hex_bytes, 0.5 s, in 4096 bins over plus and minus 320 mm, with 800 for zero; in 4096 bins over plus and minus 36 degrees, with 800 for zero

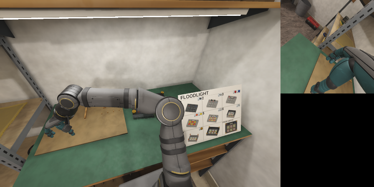R -326 413 251, -1 100 0, -100 -1 -7, 70, tips 13 -2 105, 17 80 105, 4 81 105. Base. Camera 619, 0 62 79, 100 0 0

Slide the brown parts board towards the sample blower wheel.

8067FA8018008008001F0800800800800800800800800800800800800
